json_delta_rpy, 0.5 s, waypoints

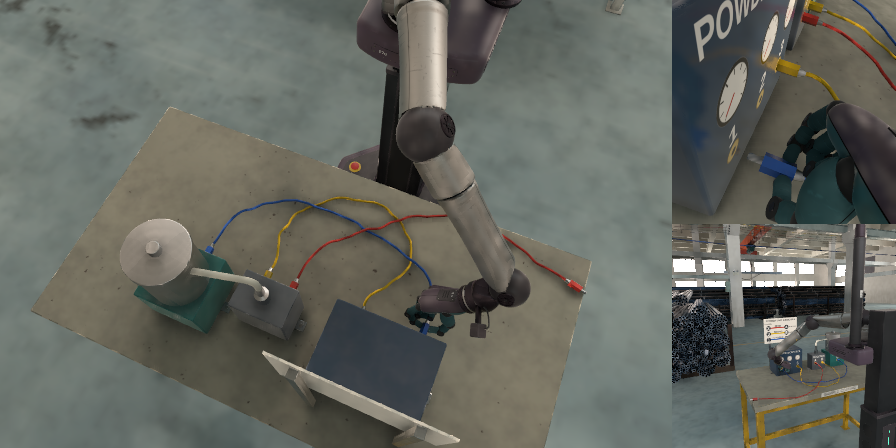R 596 261 48, 40 -1 -92, -3 -100 0, 4, tips 17 33 106, 19 59 106, 7 45 62, -10 44 56, -22 42 51. Base. Camera 904 217 1209, -37 -19 -91, -40 91 -3

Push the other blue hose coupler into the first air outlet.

{"arm": {"position": {"x": 8.8, "y": -0.9, "z": -0.7}, "rotation": {"roll": 0.0, "pitch": -0.2, "yaw": 0.1}, "grip": 0.00, "thumb": {"thumb_x": 2.0, "thumb_y": 10.1, "thumb_z": -5.0}, "index": {"index_x": 1.8, "index_y": -9.0, "index_z": -4.0}, "middle": {"middle_x": 0.0, "middle_y": -0.2, "middle_z": -0.5}, "ring": {"ring_x": -0.1, "ring_y": -0.4, "ring_z": -0.3}, "little": {"little_x": 1.0, "little_y": -0.8, "little_z": -0.3}}, "base": {"forward": 0.1, "left": 0.1, "turn_left": 0.0}}
